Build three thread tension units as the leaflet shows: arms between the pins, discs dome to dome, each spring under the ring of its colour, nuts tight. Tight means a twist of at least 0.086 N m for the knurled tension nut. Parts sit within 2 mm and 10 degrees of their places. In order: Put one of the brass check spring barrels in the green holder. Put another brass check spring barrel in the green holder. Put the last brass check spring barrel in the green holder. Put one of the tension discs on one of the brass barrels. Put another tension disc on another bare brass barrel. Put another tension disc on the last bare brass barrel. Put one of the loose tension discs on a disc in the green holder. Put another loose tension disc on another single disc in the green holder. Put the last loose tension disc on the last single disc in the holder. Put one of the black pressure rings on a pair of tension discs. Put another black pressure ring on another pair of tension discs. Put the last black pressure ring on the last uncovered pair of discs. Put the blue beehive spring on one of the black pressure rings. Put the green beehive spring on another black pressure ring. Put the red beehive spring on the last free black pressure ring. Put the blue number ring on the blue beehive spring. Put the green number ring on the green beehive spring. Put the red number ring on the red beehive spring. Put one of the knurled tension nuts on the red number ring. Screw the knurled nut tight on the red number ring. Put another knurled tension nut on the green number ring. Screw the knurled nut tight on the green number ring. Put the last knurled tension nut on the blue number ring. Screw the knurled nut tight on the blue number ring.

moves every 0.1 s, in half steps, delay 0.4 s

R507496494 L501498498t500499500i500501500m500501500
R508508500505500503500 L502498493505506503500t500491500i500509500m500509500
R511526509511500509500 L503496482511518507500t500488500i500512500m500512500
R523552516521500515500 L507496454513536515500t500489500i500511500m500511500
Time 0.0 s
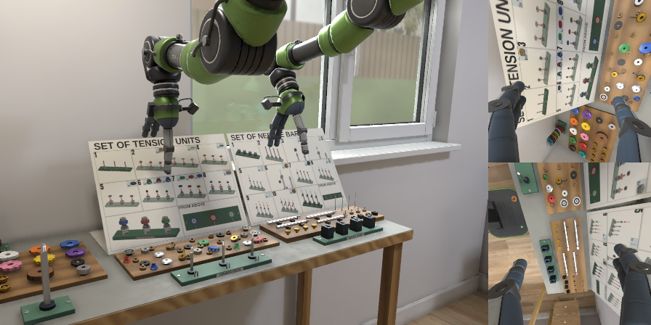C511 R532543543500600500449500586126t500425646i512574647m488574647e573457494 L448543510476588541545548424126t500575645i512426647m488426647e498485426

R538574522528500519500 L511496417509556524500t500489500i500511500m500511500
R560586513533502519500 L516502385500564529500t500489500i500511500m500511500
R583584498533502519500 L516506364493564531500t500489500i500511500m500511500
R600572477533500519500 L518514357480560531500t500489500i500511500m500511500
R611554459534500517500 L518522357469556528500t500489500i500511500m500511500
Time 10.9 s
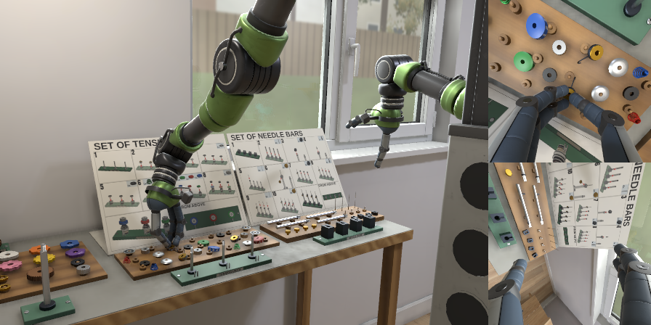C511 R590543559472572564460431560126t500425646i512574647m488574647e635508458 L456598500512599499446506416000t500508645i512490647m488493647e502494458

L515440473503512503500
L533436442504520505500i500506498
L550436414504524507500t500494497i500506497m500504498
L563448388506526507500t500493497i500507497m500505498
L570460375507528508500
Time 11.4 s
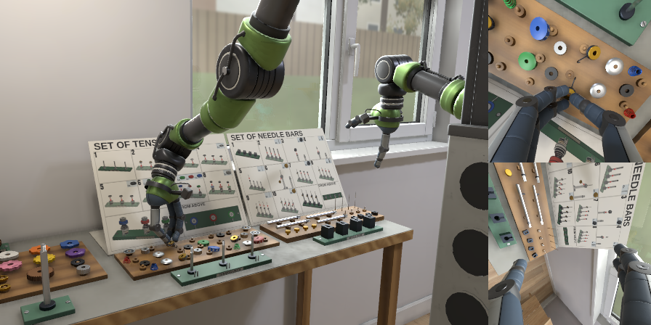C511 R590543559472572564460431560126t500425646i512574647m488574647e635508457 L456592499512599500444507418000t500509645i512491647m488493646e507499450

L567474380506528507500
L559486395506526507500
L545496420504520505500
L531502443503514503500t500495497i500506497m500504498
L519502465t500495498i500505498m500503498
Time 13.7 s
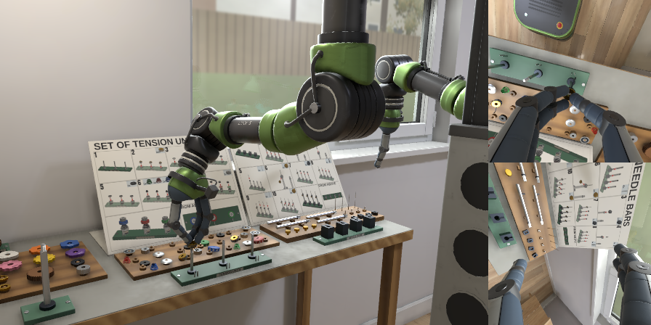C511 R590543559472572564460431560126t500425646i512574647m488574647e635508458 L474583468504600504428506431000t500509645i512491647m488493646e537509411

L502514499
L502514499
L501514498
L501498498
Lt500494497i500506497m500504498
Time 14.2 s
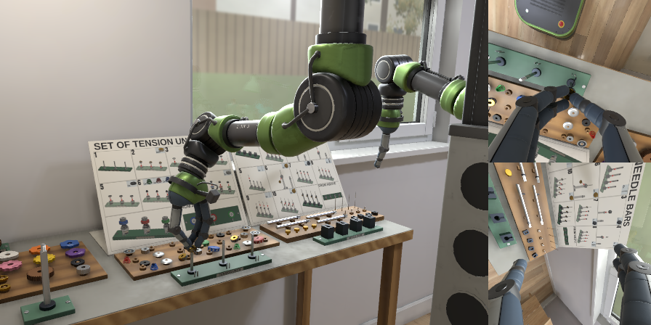C511 R590543559472572564460431560126t500425646i512574647m488574647e635508458 L473586468504600504429506430000t500509645i512491647m488493646e536510412

hold
hold
hold
hold
Lt500494498i500506498
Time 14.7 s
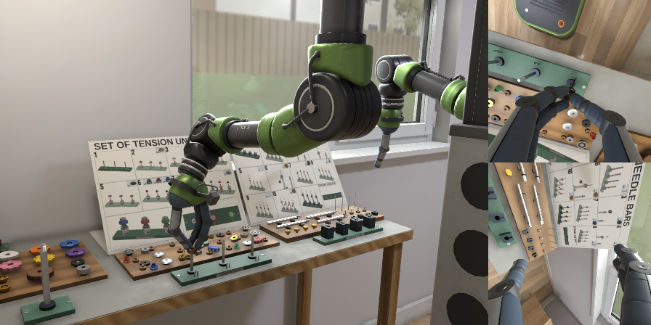C511 R590543559472572564460431560126t500425646i512574647m488574647e635508458 L473586468504600504429506430000t500509645i512491647m488493646e536510412

L501498498502500499500t500495498i500505498m500503499
L501496498
hold
hold
L501502498
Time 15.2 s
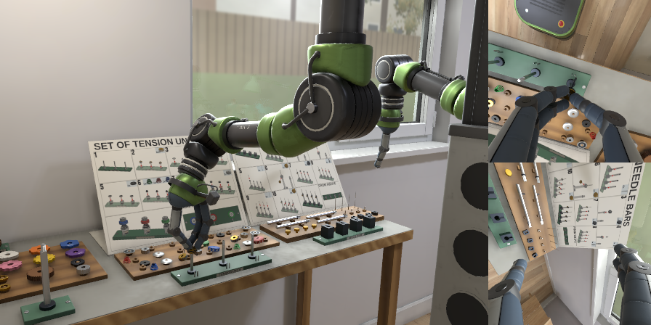C511 R590543559472572564460431560126t500425646i512574647m488574647e635508458 L473586468504600504429506430000t500509645i512491647m488493646e536510412

L501506498
L501512498
L501514498
L501498498t500494498i500506498
Li500507498m500504498
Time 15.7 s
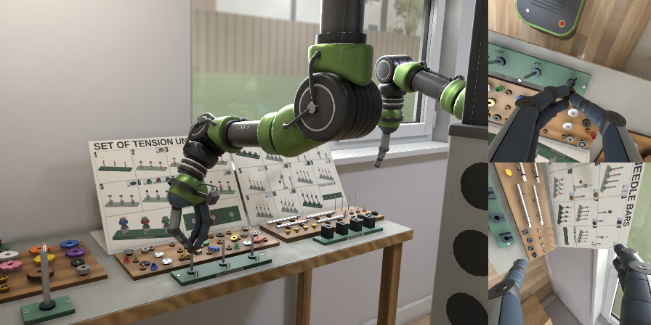C511 R590543559472572564460431560126t500425646i512574647m488574647e635508458 L473586468504600505429507430000t500509645i512491647m488493646e536509412

L502498499
hold
hold
hold
Lt500495498i500505498m500503499
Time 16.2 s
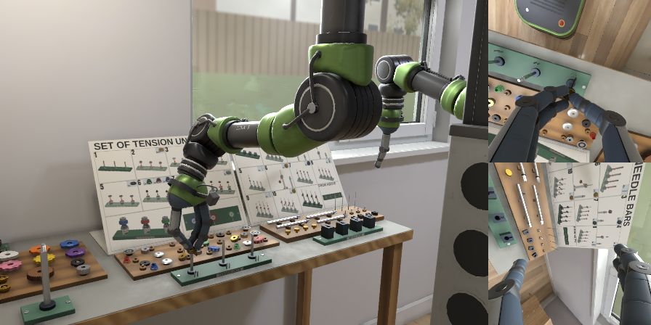C511 R590543559472572564460431560126t500425646i512574647m488574647e635508458 L473586468504600505429507430000t500508645i512490647m488493646e536510412

L501498498
L501496498
L501496496500498500500
L501498496
L501502498
L501508498
L501512498
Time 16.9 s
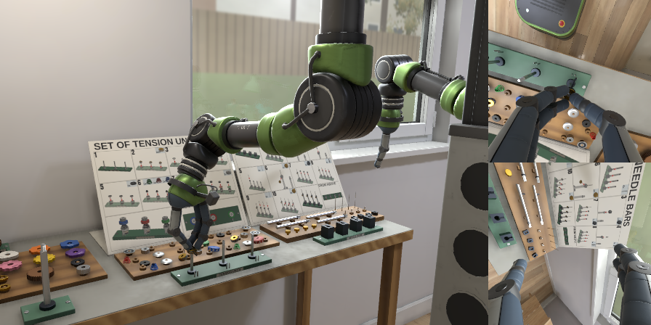C511 R590543559472572564460431560126t500425646i512574647m488574647e635508458 L473586468505600505429507430000t500509645i512491647m488493646e536510412

L501516498t500495498i500506497m500504498
L499496498t500494497i500507497m500505498
hold
L501488498
hold
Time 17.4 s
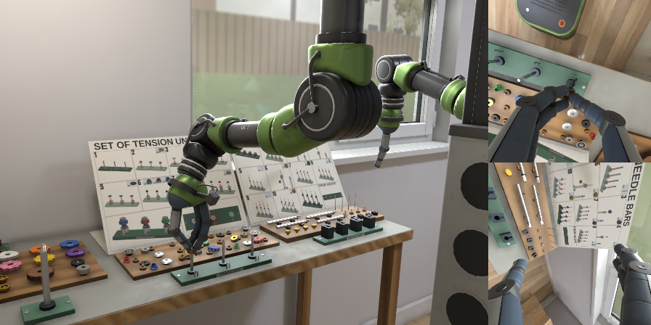C511 R590543559472572564460431560126t500425646i512574647m488574647e635508458 L473587467504600505430506429000t500508645i512491647m488492646e536510412

hold
hold
hold
L502496499498502501500t500496498i500505497m500504498
Li500505498
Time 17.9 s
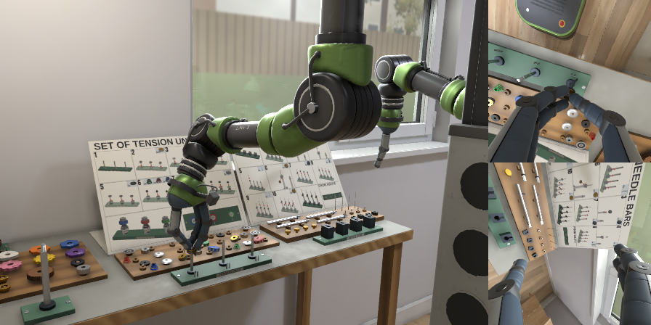C511 R590543559472572564460431560126t500425646i512574647m488574647e635508458 L473586467504600505430507429000t500508644i512491647m488492646e536510412

hold
L499498498501500498500
L498496499503500491500
L497496497506500486500
L497500497
L499504498506500498500
L503504497505500511500
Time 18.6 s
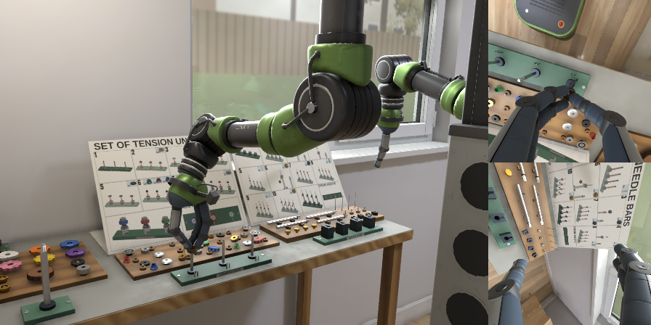C511 R590543559472572564460431560126t500425646i512574647m488574647e635508458 L473586467506600504429507430000t500508644i512491647m488492646e536510412

L508502498504500520500
L506502500494500523500
L505502503486500515500
L499502504480500497500
L497500503487500485500
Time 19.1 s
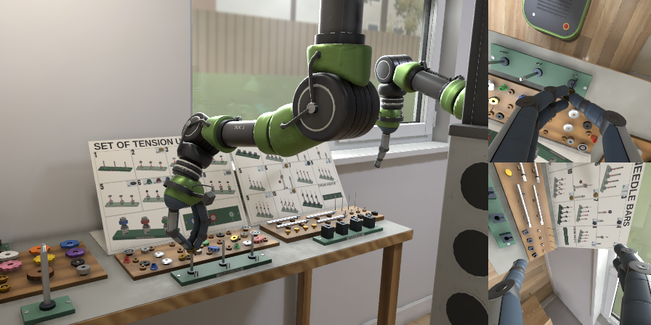C511 R590543559472572564460431560126t500425646i512574647m488574647e635508458 L473586467507599508430511430000t500508644i512491647m488492646e537509411

L495500497503500480500
L496502495513500486500
L501506496510500499500
L503508497504500507500t500495498i500506497m500505498
L504512499498500509500t500496499i500505498m500504499
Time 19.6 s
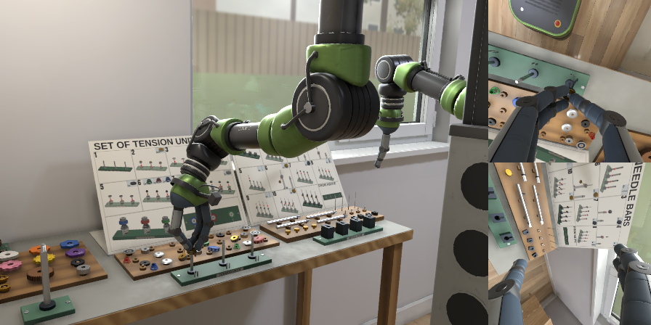C511 R590543559472572564460431560126t500425646i512574647m488574647e635508458 L473587468506600500429504429000t500508644i512491647m488492646e534510414

L502512499
L502514499
L502514499501500502500
L501514498
L501514498
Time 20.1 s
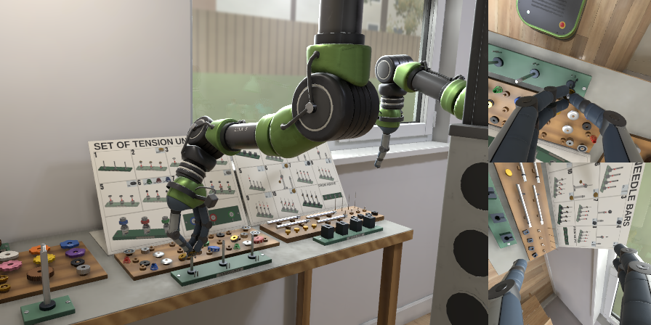C511 R590543559472572564460431560126t500425646i512574647m488574647e635508458 L473589468505600504429506430000t500508645i512491647m488492646e535510413

L501514498t500494498i500506498m500505498
L501514498t500493497i500507497
L502514499m500506497
L502514499
L502514499
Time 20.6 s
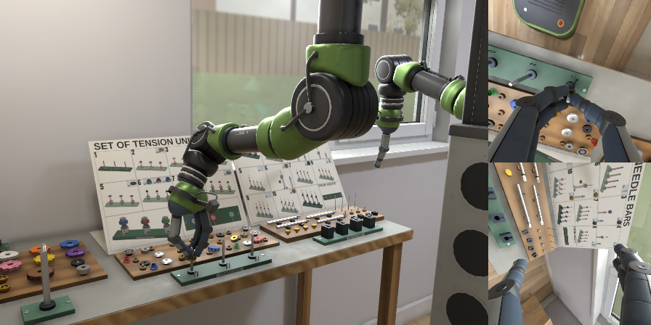C511 R590543559472572564460431560126t500425646i512574647m488574647e635508458 L473591468504600504429506430000t500508645i512491647m488492647e535510413

L501512498
hold
L501506498
hold
hold
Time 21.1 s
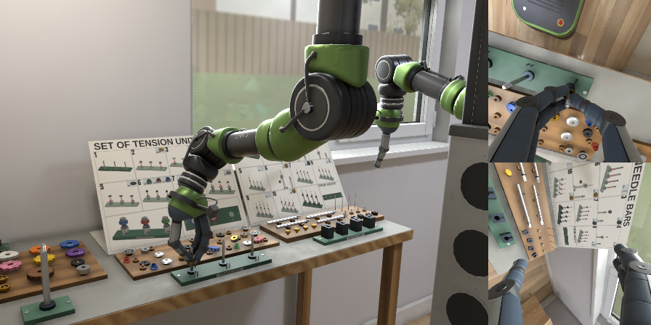C511 R590543559472572564460431560126t500425646i512574647m488574647e635508458 L473594468504600504429506430000t500508645i512491647m488492646e535510414

hold
hold
L501502498500488500500
L501502498500474500500
L501504498500474500500
L501506498500482500500
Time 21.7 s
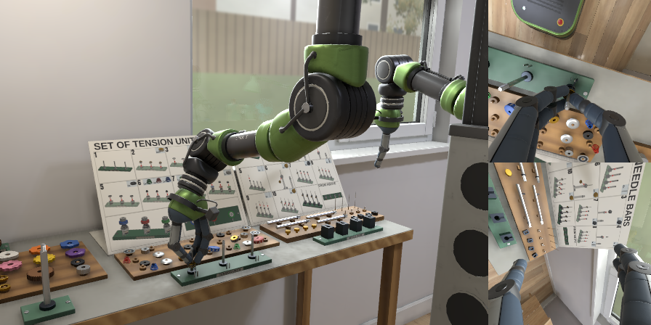C511 R590543559472572564460431560126t500425646i512574647m488574647e635508458 L473594468504600504429506430000t500508645i512491647m488492646e535510414

L502508499
L502510499
L502512499
L502512499
hold
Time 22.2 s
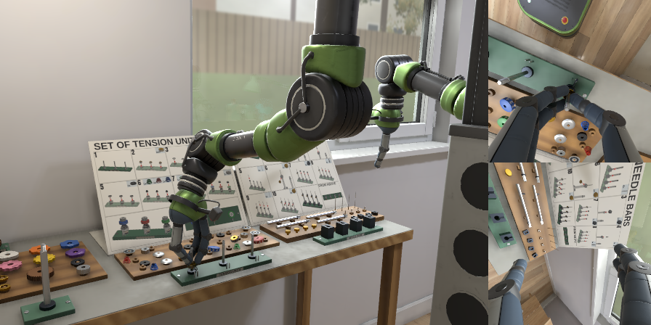C511 R590543559472572564460431560126t500425646i512574647m488574647e635508458 L473595467504600505438506421000t500508644i512491647m488492646e533510415

hold
hold
L502498499
hold
hold
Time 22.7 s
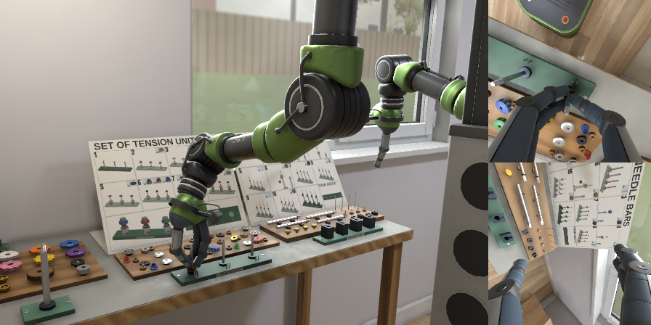C511 R590543559472572564460431560126t500425646i512574647m488574647e635508458 L473597467504600505439506421000t500508645i512491647m488492646e533510416

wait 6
Lt500494498i500506498m500505498
Lt500501499i500500498m500499499
Lt500509501i500493500m500491500
Lt500512501i500490500m500488500
Lt500512501i500490501m500489501
Lt500507500
Lt500503500
hold
L499494498
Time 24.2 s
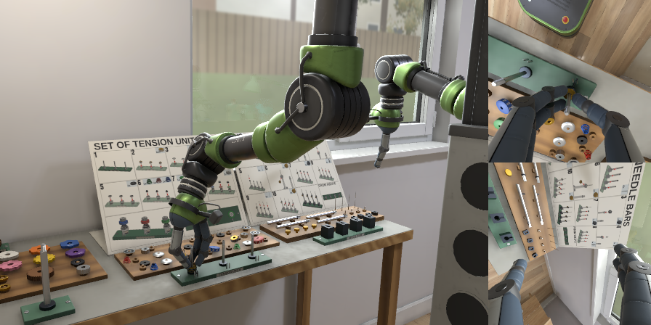C511 R590543559472572564460431560126t500425646i512574647m488574647e635508458 L473597468504600505439506421018t500518645i512483647m488483646e533510416

L499486496
L499468496
L498442494
L499428498501488502500
L504434507503464503500
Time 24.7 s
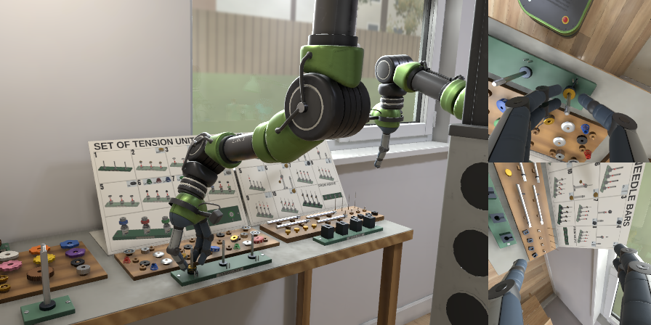C511 R590543559472572564460431560126t500425646i512574647m488574647e635508458 L473596468504600505439506421024t500521645i512480647m488480647e533510416

L511454517510442505500
L519474528517424509500
L523486537524416512500
L528492544528412510500
L530494554529412506500
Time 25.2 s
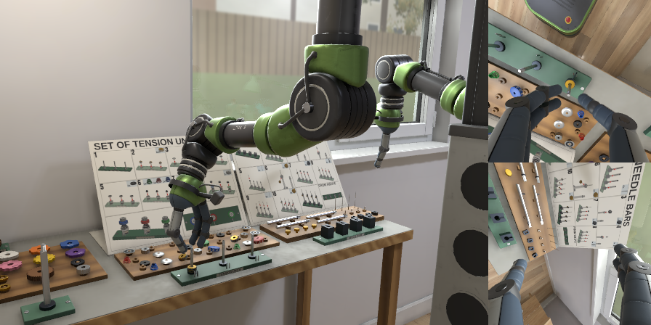C511 R590543559472572564460431560126t500425646i512574647m488574647e635508458 L474584469500600508455507411024t500521645i512480647m488480647e535510414

L535496561531412499500
L537498568529412493500
L538502572525412486500
L538502579521410479500
L539504582520410475500
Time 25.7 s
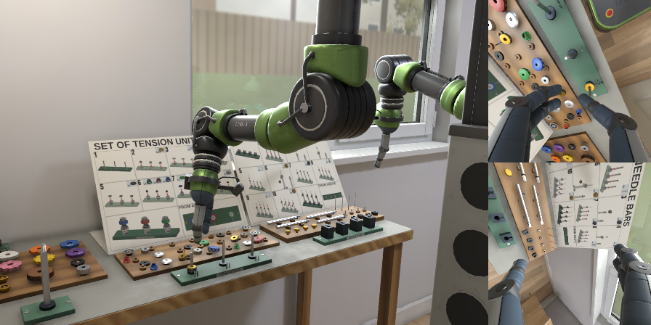C511 R590543559472572564460431560126t500425646i512574647m488574647e635508458 L479583480485596523513525404024t500521645i512480647m488480647e534510414

L541508582513410473500
L538510580504412470500
L538512579495412468500
L535514575488412468500
L531518570483412472500
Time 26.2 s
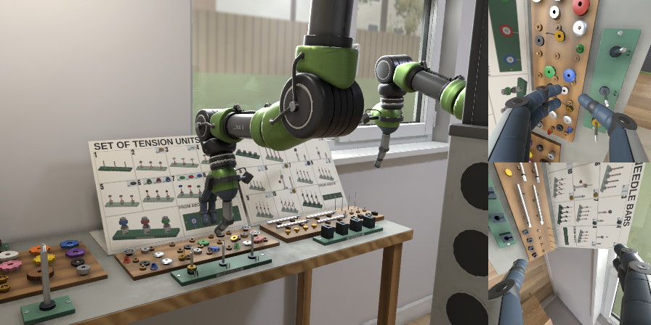C511 R590543559472572564460431560126t500425646i512574647m488574647e635508458 L487584496482595525569530434024t500521645i512480647m488480647e530509421

L529520564481412477500
L525522555482416482500
L521524544486426487500
L517528530491444492500
L512528519
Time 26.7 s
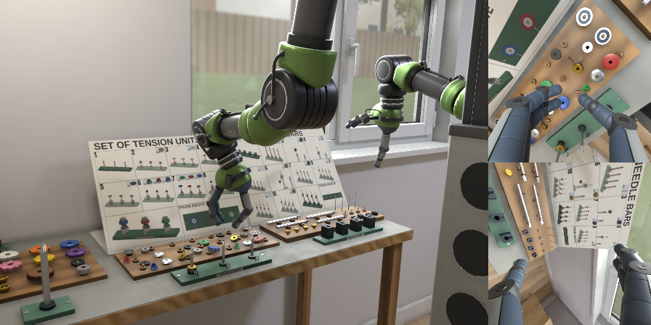C511 R590543559472572564460431560126t500425646i512574647m488574647e635508458 L493588509490599509597512479024t500521645i512480647m488480647e522507435

L507524510
L504514505
hold
hold
hold
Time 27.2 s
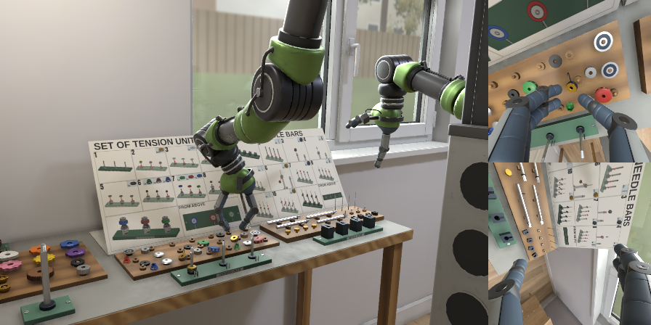C511 R590543559472572564460431560126t500425646i512574647m488574647e635508458 L496593515494600499599506514024t500521645i512480647m488480647e519505442

hold
L499500498
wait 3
Lt500498500i500503500m500502500
L499500496507496496500t500495500i500506500m500505500
L496500493517494487500
L495502489523492481500t500495500m500505500
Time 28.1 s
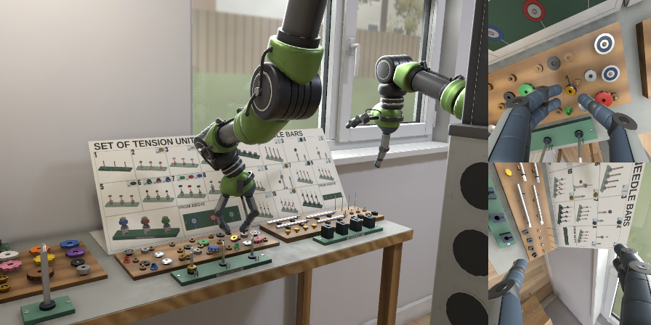C511 R590543559472572564460431560126t500425646i512574647m488574647e635508458 L496594515494600499599506514024t500521645i512480647m488480647e519505443

L493502490527492479500t500498499i500503499m500502499
L493502490529492479500t500499500i500501500m500502500
L493504490529492479500t500498499i500503499m500502499
L495506491522494483500t500495499i500505499m500504499
L499508496514496490500t500492497i500507498m500506498
L502510499t500501500i500499500m500499500
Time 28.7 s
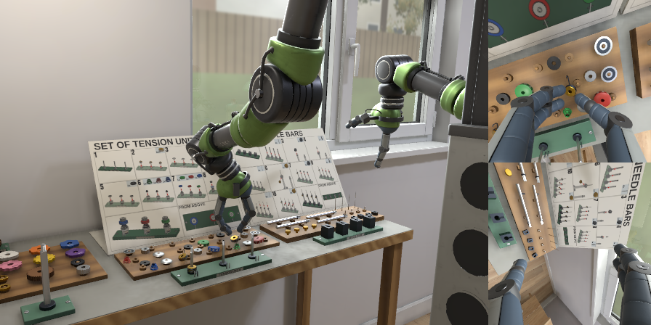C511 R590543559472572564460431560126t500425646i512574647m488574647e635508458 L495595515504599511598494518012t500516645i512486647m488486646e519506438

L504512501t500503502i500496501
L505512503
L505512503t500502501m500498501
L502510501
hold
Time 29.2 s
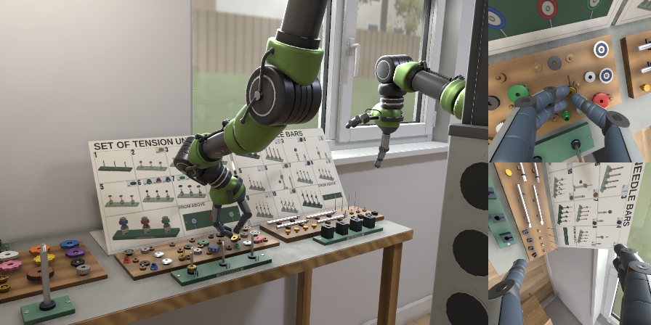C511 R590543559472572564460431560126t500425646i512574647m488574647e635508458 L495596514512597523596483520004t500511644i512490646m488489645e518506436

hold
hold
hold
Lt500497500i500503500m500503500
Lt500496500i500505500m500504500
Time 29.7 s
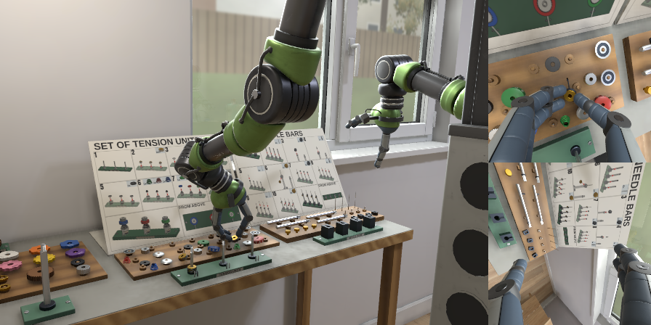C511 R590543559472572564460431560126t500425646i512574647m488574647e635508458 L495598515512596523596483520011t500515645i512487647m488486646e517506437

Lt500496500i500505500m500504500
Lt500496500i500505500m500505500
Lt500496500i500505500m500505500
Lt500496500i500505500m500505500
Li500501500m500502500
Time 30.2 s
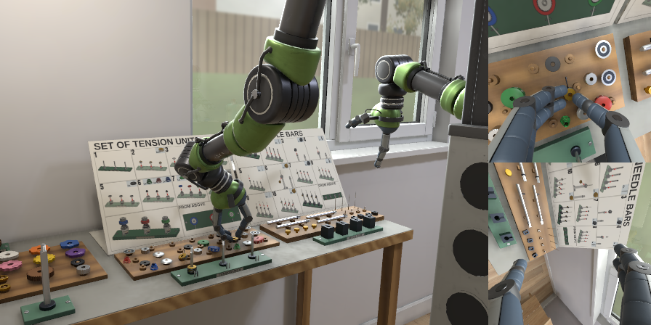C511 R590543559472572564460431560126t500425646i512574647m488574647e635508458 L495598515512597523596483520004t500511645i512491647m488490646e517506437

Lt500497498i500503498m500501499
L501498498t500495497i500505497m500503498
L501496498
L501490498
L499480496t500497499i500503499m500503499
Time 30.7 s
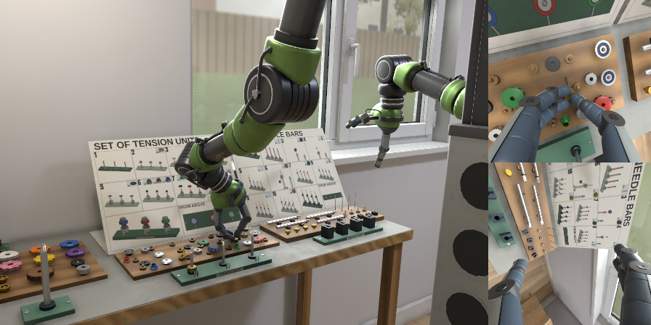C511 R590543559472572564460431560126t500425646i512574647m488574647e635508458 L495598515512596523596483520000t500509646i512493647m488493647e517506437

L498472494500502500500t500496499i500504499m500503499
L498466492501516502500t500495498i500504498m500504498
L500468492501534504500i500504498
L503470491505554509500i500504498
L505472490511570516500
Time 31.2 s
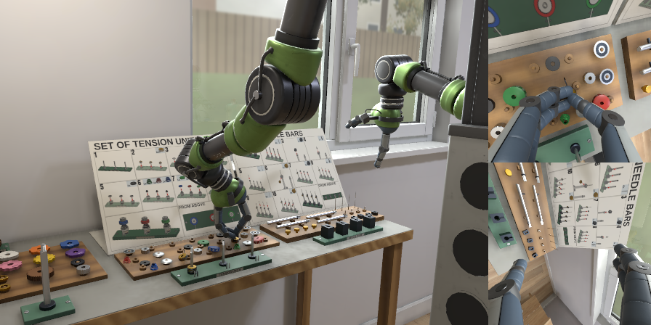C511 R590543559472572564460431560126t500425646i512574647m488574647e635508458 L495596514512597523596483520000t500505644i512496646m488495645e518506436

L509472487517578522500
L509474483521580527500
L512476478522580531500
L514478475523578535500
L515480473520578538500
